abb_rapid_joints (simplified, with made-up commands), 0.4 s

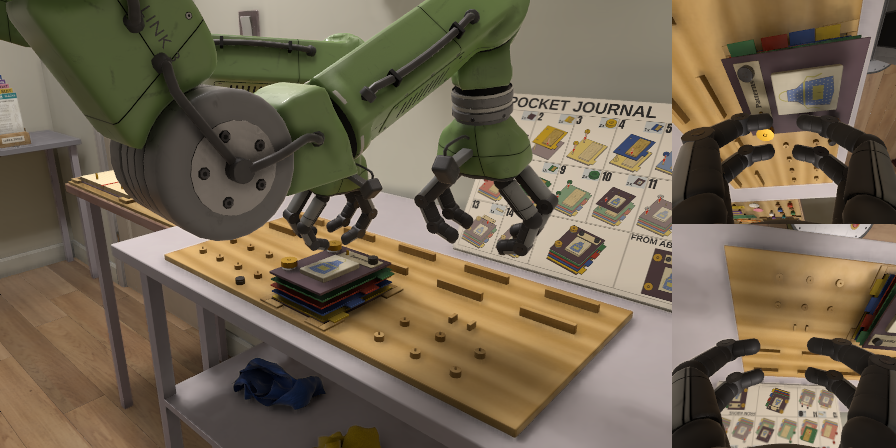R joints 5 -25 41 98 136 130 32, 437 -218 951, 20 3 -98, -13 99 1, 46, tips 19 -31 130, 18 31 130, -18 31 131, -18 -30 131. L joints -32 -22 80 27 23 -109 58, 432 38 886, 4 21 -98, -98 17 -1, 23, tips 18 20 131, 18 -19 131, -18 -17 130, -18 17 130. Torso joints 821. Base. Camera -100 -529 1183, 66 68 -33, 71 -70 -2
T_ROB_R: MoveAbsJ [5.2,-24.5,41.4,97.7,136.2,129.6,31.5], v10, fine, tool0;
T_ROB_R: g_MoveTo 45.7;
T_ROB_R: Set_thumb [18.7,-30.7,130.3];
T_ROB_R: Set_index [18.4,31.0,130.4];
T_ROB_R: Set_middle [-18.4,30.6,130.9];
T_ROB_R: Set_ring [-18.4,-30.3,130.5];
T_ROB_L: MoveAbsJ [-32.0,-21.8,80.2,26.7,23.2,-108.9,57.6], v10, fine, tool0;
T_ROB_L: g_MoveTo 22.8;
T_ROB_L: Set_thumb [18.4,19.7,131.0];
T_ROB_L: Set_index [18.4,-19.1,131.1];
T_ROB_L: Set_middle [-18.4,-17.4,129.9];
T_ROB_L: Set_ring [-18.4,17.2,129.9];
Set_torso [821.3];
Set_base [0.0,0.0,0.0];

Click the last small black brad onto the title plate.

T_ROB_R: MoveAbsJ [5.2,-25.5,43.2,96.2,136.8,128.6,32.2], v20, fine, tool0;
T_ROB_R: g_MoveTo 45.5;
T_ROB_R: Set_thumb [18.3,-31.2,130.4];
T_ROB_R: Set_index [18.4,30.7,130.3];
T_ROB_R: Set_middle [-18.4,30.8,131.0];
T_ROB_R: Set_ring [-18.4,-30.1,130.6];
T_ROB_L: MoveAbsJ [-25.7,-39.5,84.4,40.5,25.9,-116.9,76.0], v300, fine, tool0;
T_ROB_L: g_MoveTo 23.1;
T_ROB_L: Set_thumb [18.3,19.9,131.0];
T_ROB_L: Set_index [18.4,-19.4,131.3];
T_ROB_L: Set_middle [-18.4,-18.7,130.3];
T_ROB_L: Set_ring [-18.4,18.5,130.3];
